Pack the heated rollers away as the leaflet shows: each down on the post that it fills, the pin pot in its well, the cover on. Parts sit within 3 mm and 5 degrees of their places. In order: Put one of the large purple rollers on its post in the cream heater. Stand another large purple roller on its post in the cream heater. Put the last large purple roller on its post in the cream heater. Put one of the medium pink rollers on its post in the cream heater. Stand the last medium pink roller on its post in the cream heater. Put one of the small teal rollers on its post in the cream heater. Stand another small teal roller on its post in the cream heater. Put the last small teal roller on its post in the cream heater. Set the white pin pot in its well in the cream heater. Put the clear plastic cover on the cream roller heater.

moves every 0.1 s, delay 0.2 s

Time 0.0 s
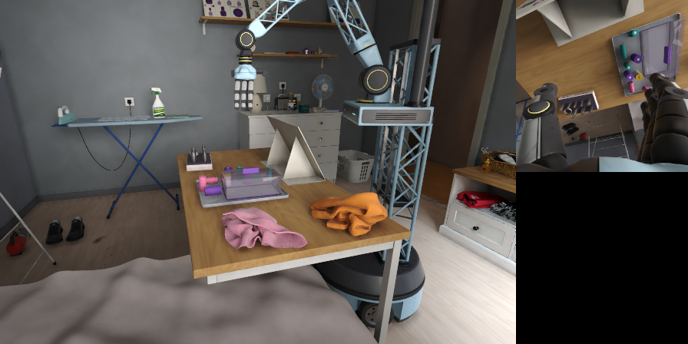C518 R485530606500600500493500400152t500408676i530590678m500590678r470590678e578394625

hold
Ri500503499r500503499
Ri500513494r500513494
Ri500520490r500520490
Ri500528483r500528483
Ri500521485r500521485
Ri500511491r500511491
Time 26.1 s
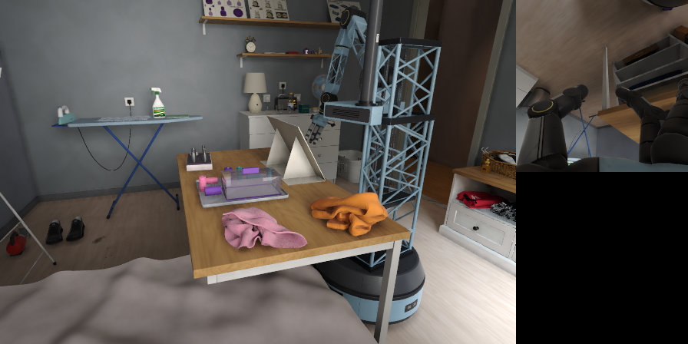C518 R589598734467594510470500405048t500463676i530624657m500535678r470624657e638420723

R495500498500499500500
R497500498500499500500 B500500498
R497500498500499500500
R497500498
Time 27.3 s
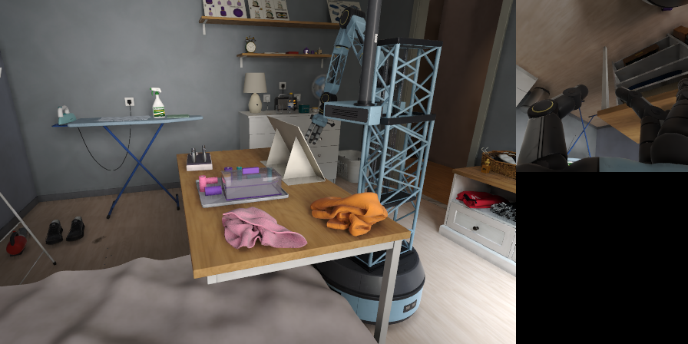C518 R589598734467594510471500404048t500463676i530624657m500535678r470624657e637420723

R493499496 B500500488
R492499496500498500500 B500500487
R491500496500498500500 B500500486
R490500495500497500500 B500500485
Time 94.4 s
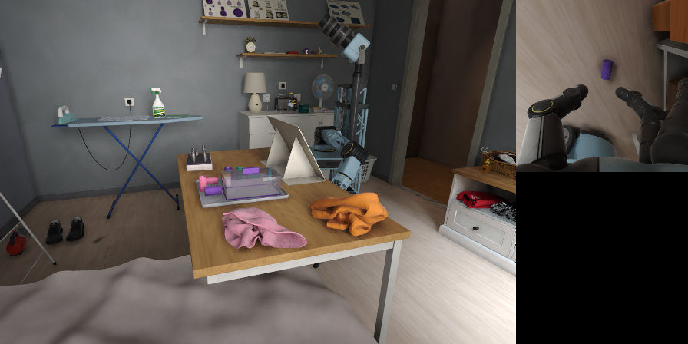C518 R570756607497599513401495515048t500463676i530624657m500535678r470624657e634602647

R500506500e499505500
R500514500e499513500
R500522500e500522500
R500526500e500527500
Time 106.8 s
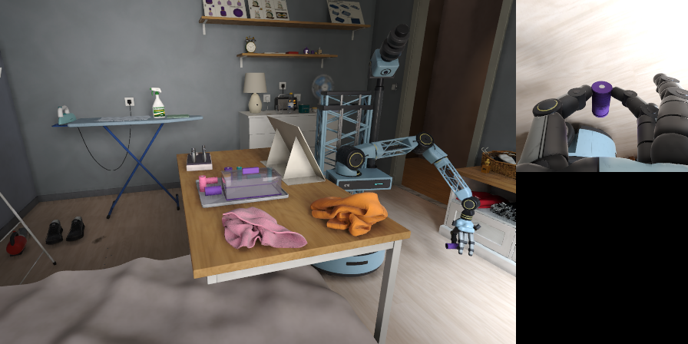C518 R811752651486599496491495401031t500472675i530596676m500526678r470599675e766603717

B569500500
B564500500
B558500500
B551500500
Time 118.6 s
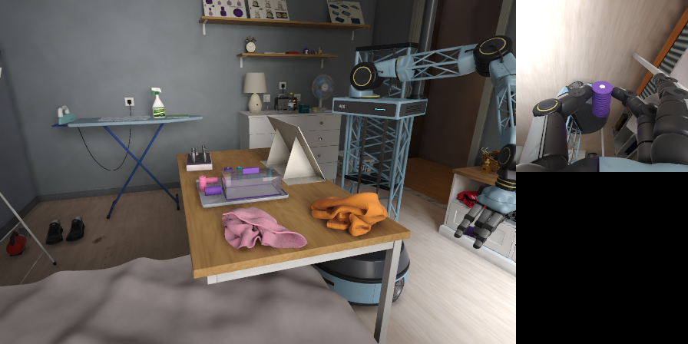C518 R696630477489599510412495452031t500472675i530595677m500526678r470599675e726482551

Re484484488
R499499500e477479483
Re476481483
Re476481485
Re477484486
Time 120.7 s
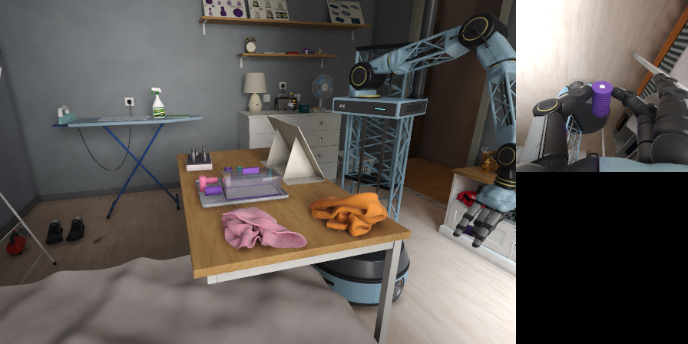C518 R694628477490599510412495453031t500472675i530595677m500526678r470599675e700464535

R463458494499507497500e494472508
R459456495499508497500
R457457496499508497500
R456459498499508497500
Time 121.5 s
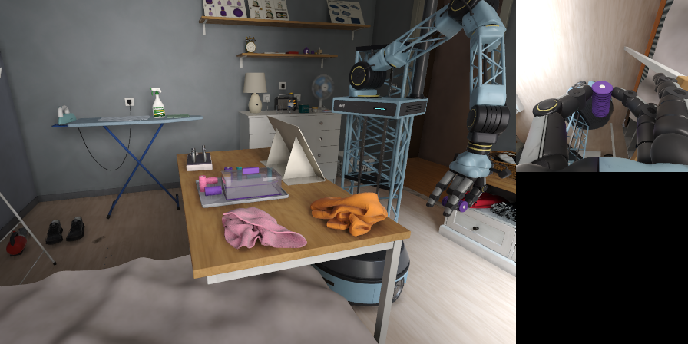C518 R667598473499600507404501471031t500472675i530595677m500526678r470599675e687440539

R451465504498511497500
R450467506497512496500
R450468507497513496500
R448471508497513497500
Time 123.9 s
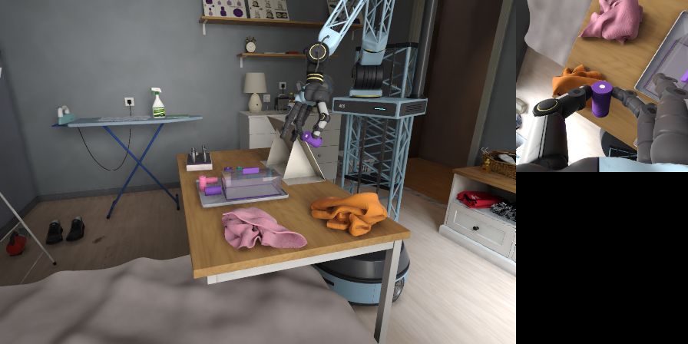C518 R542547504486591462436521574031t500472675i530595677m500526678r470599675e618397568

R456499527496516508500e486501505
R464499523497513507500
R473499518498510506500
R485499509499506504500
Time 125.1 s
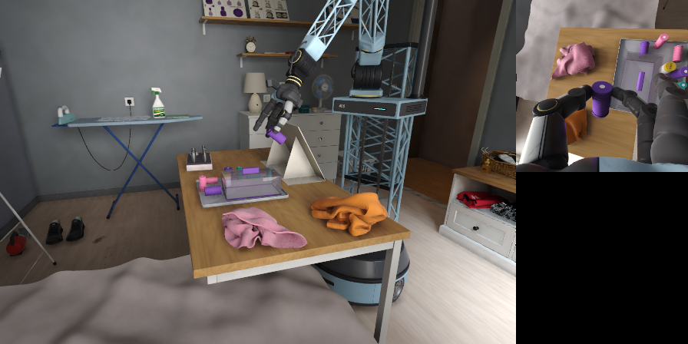C518 R515546519460584463460521589031t500472675i530595677m500526678r470599675e611398569

R468505515510496503500e486511491
R462506519514494504500e493519477
R460506521516493505500e500526466
R460506523518493507500
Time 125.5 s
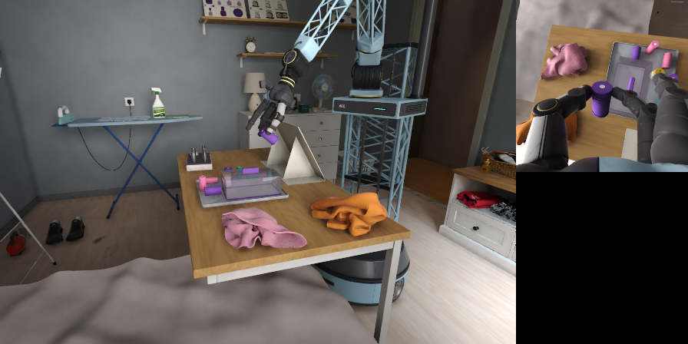C518 R506547523459586469456512589031t500472675i530595677m500526678r470599675e605400568

R460506526518494508500
R460506529518495509500
R459506531517495509500
R459507534515496510500
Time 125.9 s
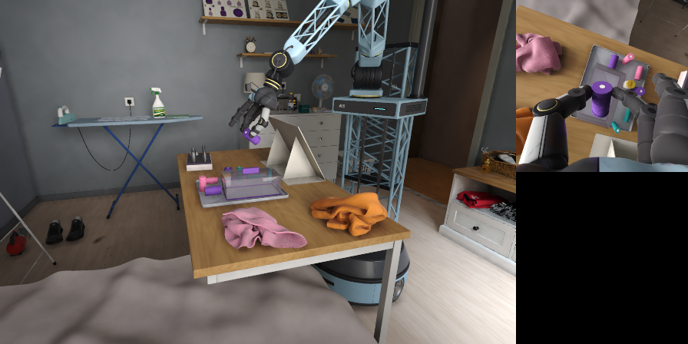C518 R490550532455588484447488584031t500472675i530595677m500526678r470599675e605411555

R458507537513498511500t500512497m500478492
R459508541510500510500
R461508541506502509500
R467506538502504508500
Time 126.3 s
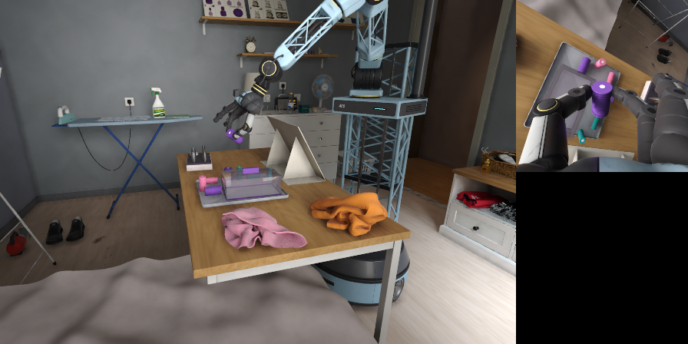C518 R473553546444583499446464576031t500472675i530595677m500526678r470599675e600421548

R473505533499505506500
R478504528497505505500e461487540
R479504527496506505500e461489542
R478504528494506505500e463491542
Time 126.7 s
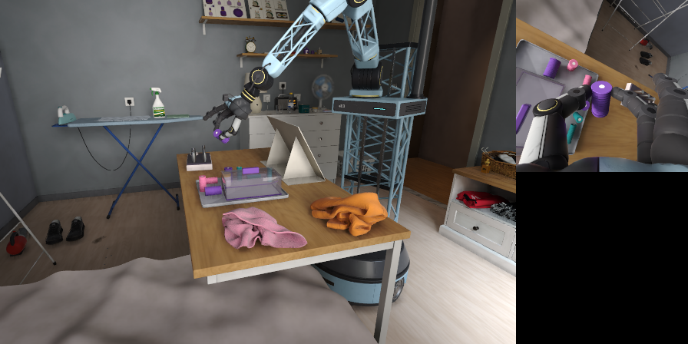C518 R460555559436577506452455576031t500471676i530595677m500525678r470599675e584420556

R478504529493507505500e466495539
R478505530492509506500e468499536
R478506532490511507500e468500538
R478506534489512509500e467502539
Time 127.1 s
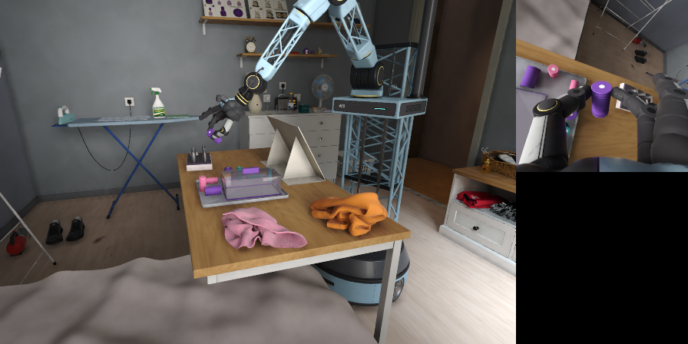C518 R449557571431573507463458583031t500471676i530595677m500525678r470599675e570418571

R478507534489512510500
R482506528491511509500
R490504516494506505500
R497501505498502502500
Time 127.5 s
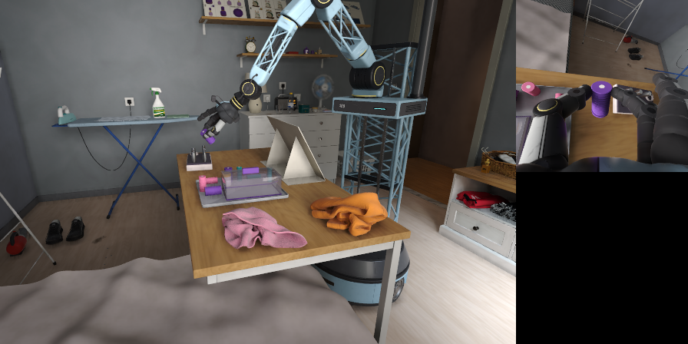C518 R440560584425566509482467593031t500471676i530595677m500525678r470599675e557419584

hold
hold
R493503512497505504500
R487506524493511509500
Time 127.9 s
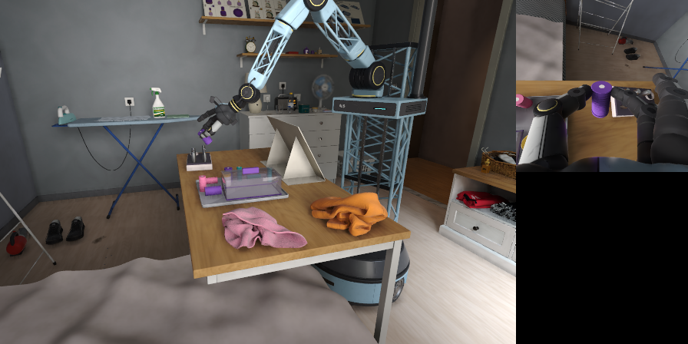C518 R437561588423563510489471595031t500471676i530595677m500525678r470599675e554420588

R482509531492515512500
R483509529493515512500
R484508529495515513500
R485509530496515513500
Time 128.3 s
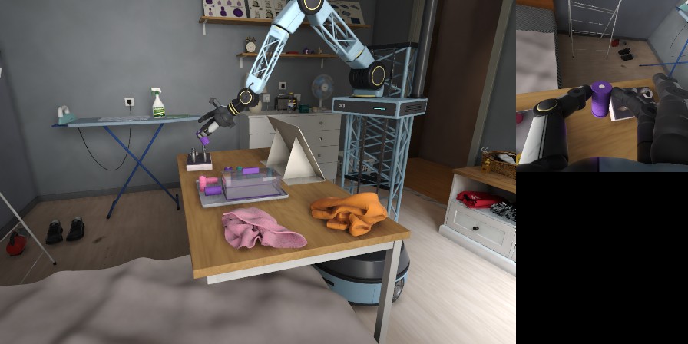C518 R433563596419556515503478597031t500471676i530595677m500525678r470599675e548425591

R484510530497515514500e482531495
R485510530498515514500e482533495
R486511530499515513500e482536493
R486512531501516513500e482539492
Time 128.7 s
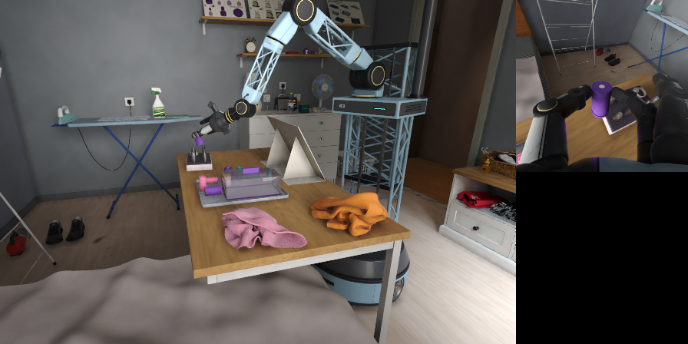C518 R426565606415545527523486596031t500471676i530595677m500525678r470599675e541435590

R486514532502516513500
R486516533502516513500
R487515531502514511500
R489514528502513509500
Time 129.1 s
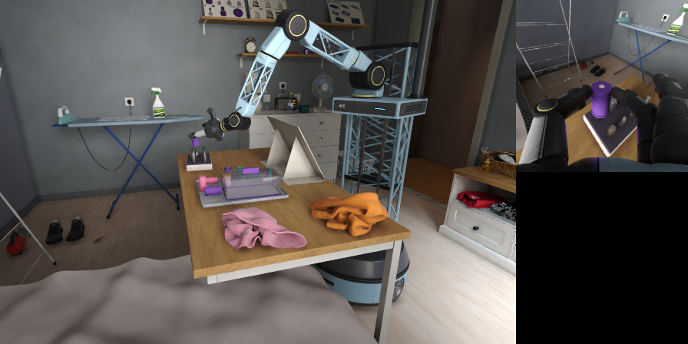C518 R420570621417528547548494588031t500471676i530595677m500525678r470599675e534450587

R492512522503509507500
R495510517502506505500
R498505509501503503500
hold
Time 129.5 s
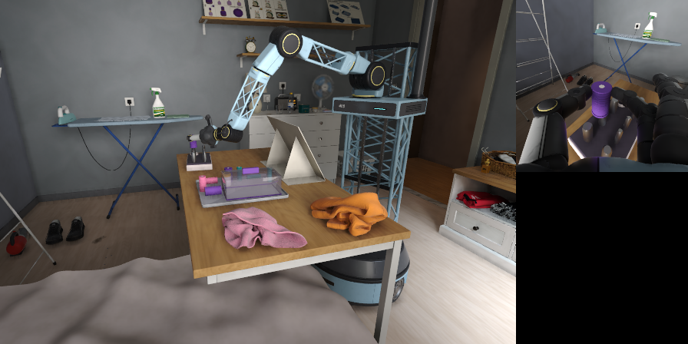C518 R415575631423518561562499579031t500471676i530595677m500525678r470599675e528466587

Rt500514496m500480493
hold
hold
R499503500501500499500
R498506500502500499500e497507503
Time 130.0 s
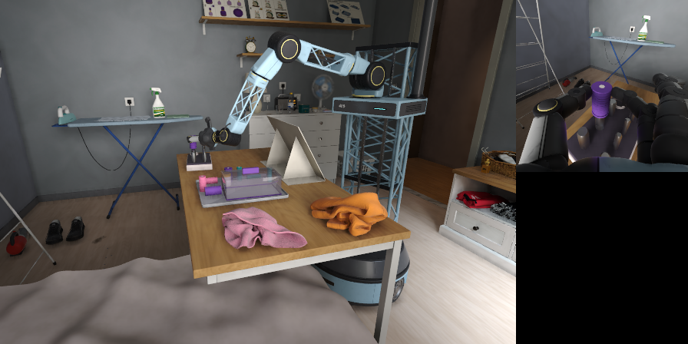C518 R414577635425514564565500576031t500471676i530595677m500526678r470599675e527469587

R498509500
R499508500
R500509500
R500510500
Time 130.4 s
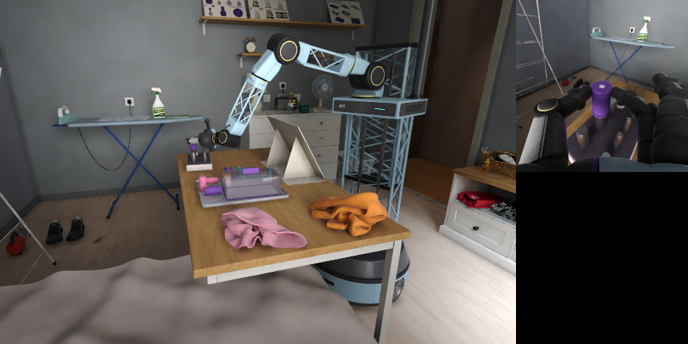C518 R414579635425514565565498576031t500471676i530595677m500526678r470599675e526471588

R500513500
R500514500
R501517499
R500519500
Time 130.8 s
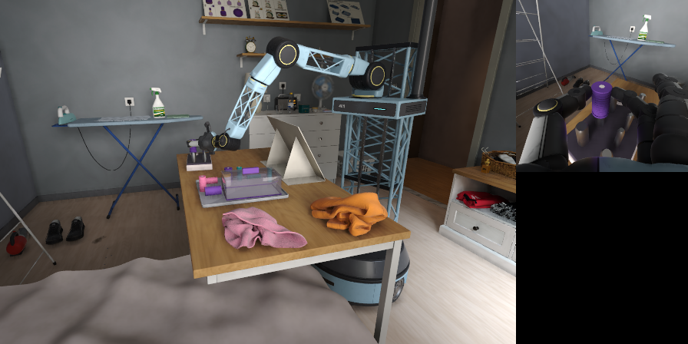C518 R413583635425514564565498576031t500472676i530595677m500526678r470599675e526475587

R500516500
R500512500e497510503
R500506499
R500502500
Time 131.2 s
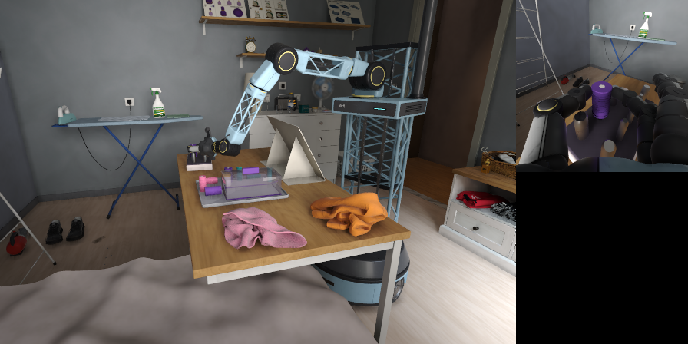C518 R414590635425514565565498576031t500472676i530595677m500526678r470599675e525481587

hold
hold
Rt500510497m500484495
Rt500503499m500495499
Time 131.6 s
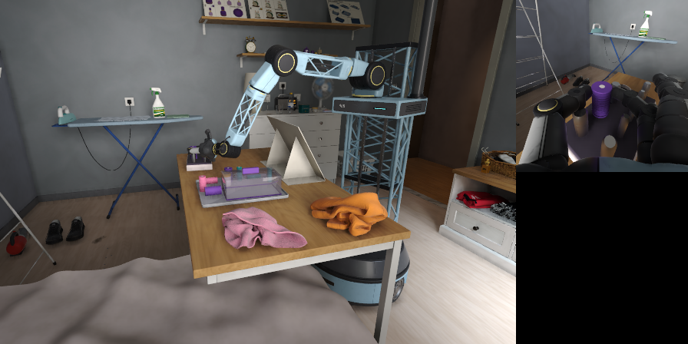C518 R414592635425514564565498576031t500472676i530595677m500526678r470599675e524483588

R500501500t500499500m500501500
hold
Rt500499500
Rt500499500m500500499
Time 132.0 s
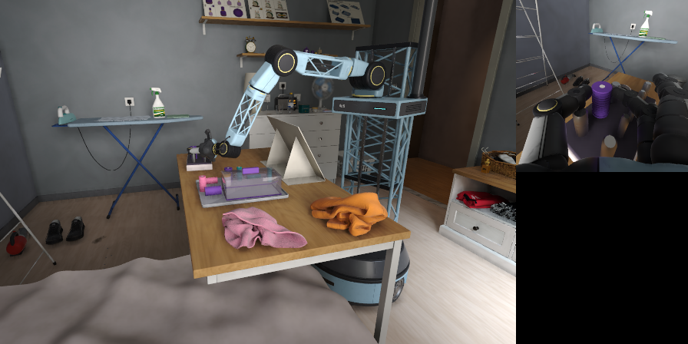C518 R414592635425514564565498576033t500471676i530595677m500527678r470599675e524483588

Rt500497500m500502500
Rt500494500i500510495m500505500r500508495
Rt500493500i500517491m500505500r500514491
Rt500494500i500517490m500503500r500519487
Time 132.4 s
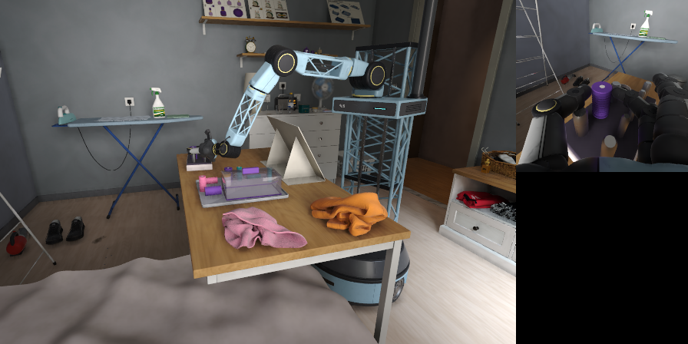C518 R414592635425514564565499576036t500469676i530595677m500529678r470599675e524483588

Rt500497500i500515490r500515489
R500499500t500501500i500511491r500512491
R500498500i500511491r500507494
R500496500
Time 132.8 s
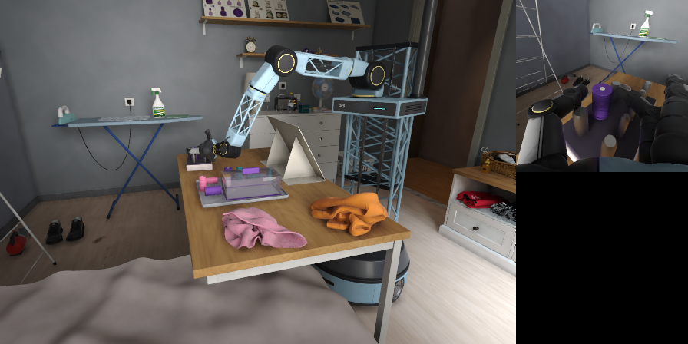C518 R414592635425514564565498576047t500463676i530611668m500533678r470615665e524483588

R500493500499501500500i500505496r500501499
R500490499497503500500t500501500
R500489497495506500500r500503497
R502489493491510499500r500504497
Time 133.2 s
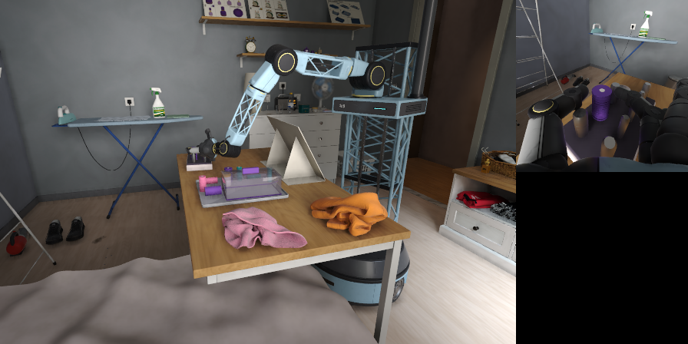C518 R414591635425514564565498576046t500464676i530623658m500533678r470621661e524482588

R504490489488513499500
R505489485486515499500r500503497
R506492482486515500500
R507493479486515501500
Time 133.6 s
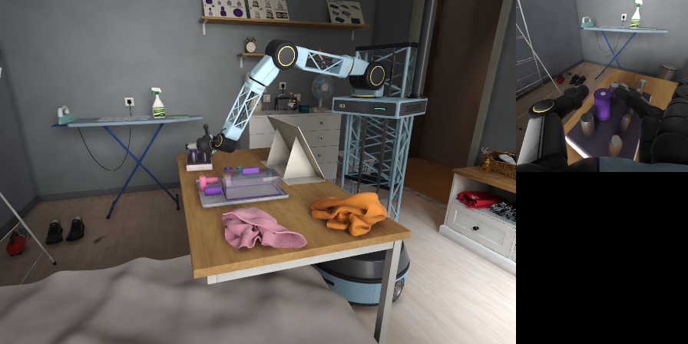C518 R414587633431520570572504569045t500465676i530625657m500533678r470623659e525475590

R508494477486515501500e498492510
R509493476485515501500
R509493475486515502500
R510494472486515502500
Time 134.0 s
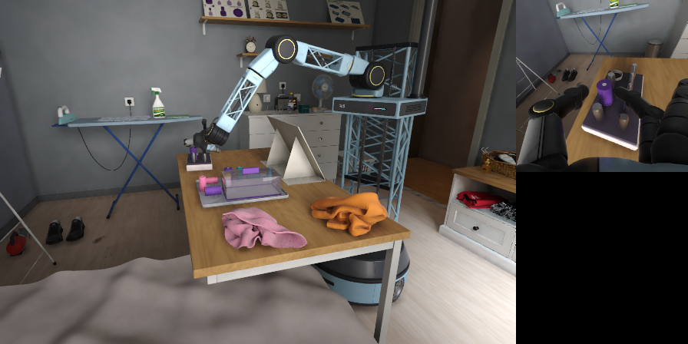C518 R418584624448536578586518549045t500465676i530625657m500533678r470625657e525470593

R511496470486516502500
R512496470486516502500
R513496469487516502500
R513496467487516502500
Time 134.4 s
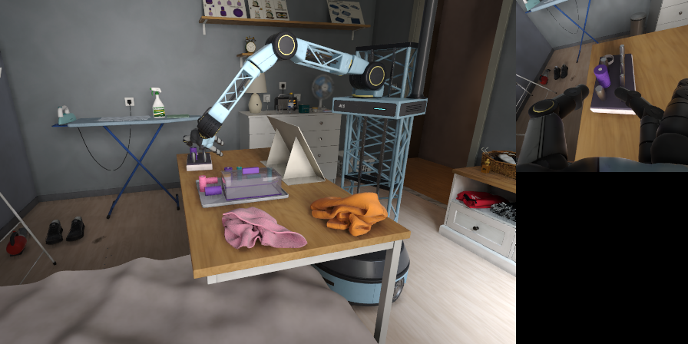C518 R422582613464550579593527525045t500465676i530625657m500533678r470625657e524468594

R513497467487516502500e498503503
R513498466487516501500
R514498466487516501500
R514498465486515500500
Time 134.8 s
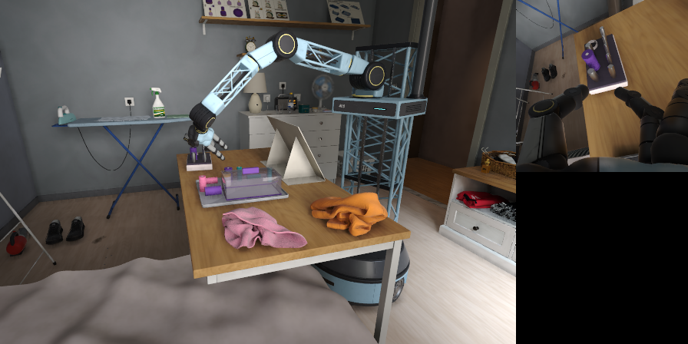C518 R428581602477562575595532502045t500465676i530625657m500533678r470625657e524468594

R515498465486515500500
R514498466486516499500
R514500466486516499500
R513500468486515499500
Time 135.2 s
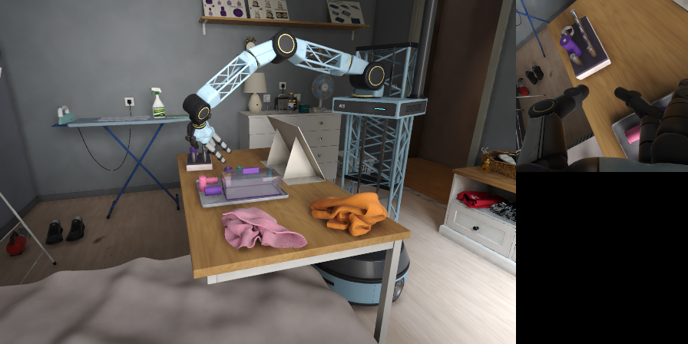C518 R434580586493576564591531474045t500465676i530625657m500533678r470625657e524469595

R513499470486515499500
R513499470485515499500
R512500471485515499500
R513501472485515499500
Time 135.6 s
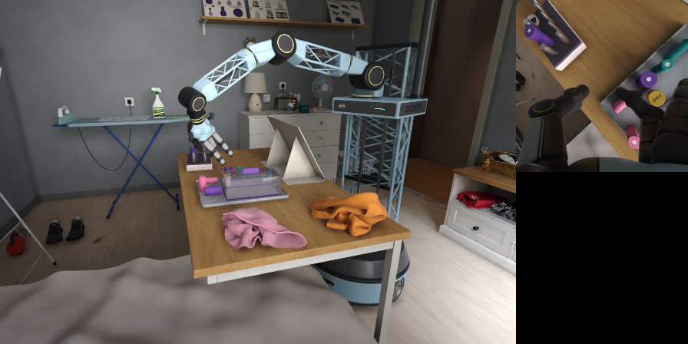C518 R440580574505586551585523453045t500465676i530625657m500533678r470625657e523470596

R512502473485515500500e496493519
R512502473485514500500
R512502474485514500500
R513502474484514501500
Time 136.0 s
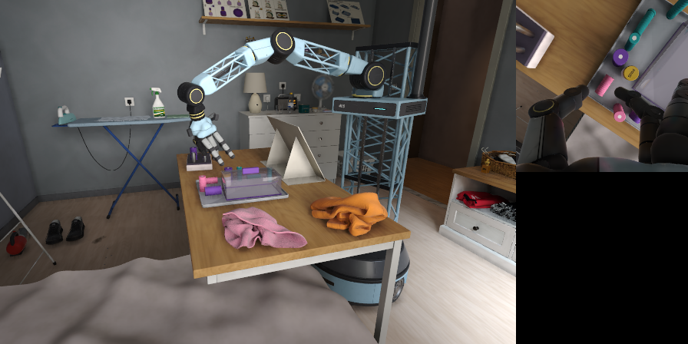C518 R446581560515595529571509431045t500465676i530625657m500533678r470625657e522468601

R512503475484515502500
R512503476485515502500
R512504476485515502500
R512505475485515503500
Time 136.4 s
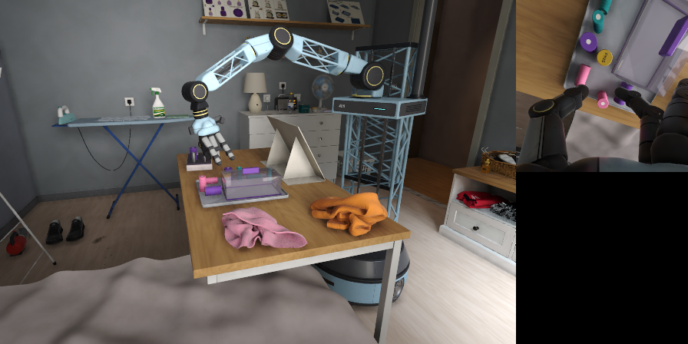C518 R451582549517598506557495418045t500465676i530625657m500533678r470625657e522462609

R512505478485515504500
R511505480487513504500
R509505483489511503500
R508505487491508503500
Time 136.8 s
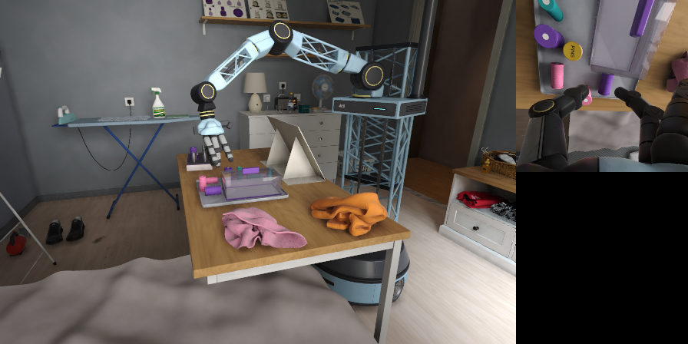C518 R456583539513598484539480410045t500465676i530625657m500533678r470625657e522457616

R505504492494506502500
R502501496
hold
hold
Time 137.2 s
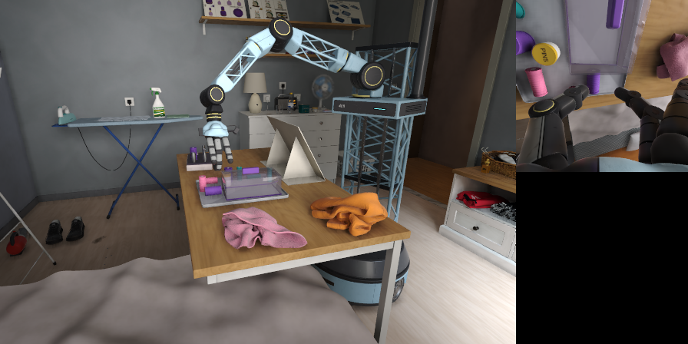C518 R459585533507595471529470409045t500465676i530625657m500533678r470625657e522453620

hold
R501500500
hold
hold
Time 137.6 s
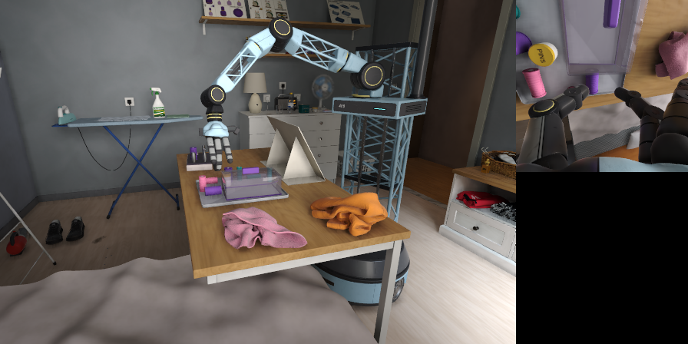C518 R459585532506595470528469409045t500465676i530625657m500533678r470625657e522453621

R500501500
hold
hold
hold
R501514500
